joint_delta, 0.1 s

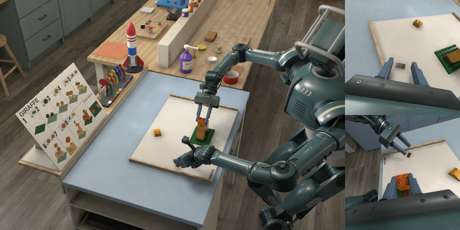R joints 70 53 -76 109 -89 42 -16, 498 -87 134, 33 71 -63, 91 -42 0, 31. L joints 77 36 -93 79 -80 32 -24, 610 73 58, 39 -63 -67, -84 -54 1, 48. Torso joints 307. Base. Camera 785 1240 1221, -9 -78 -62, -99 10 2

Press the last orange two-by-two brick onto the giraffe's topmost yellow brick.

R500497498500494500505470 B500500500
